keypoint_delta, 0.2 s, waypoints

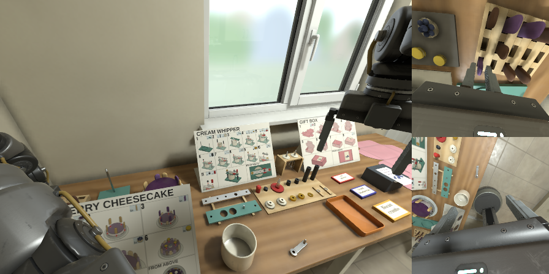R 306 190 275, 0 100 0, 77 0 -64, 110. L -544 547 376, 0 100 0, -12 0 99, 22. Base. Camera 1358, 0 47 88, 100 0 0

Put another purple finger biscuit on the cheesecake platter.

R499500500 L500501500501499488499499512 B500500500
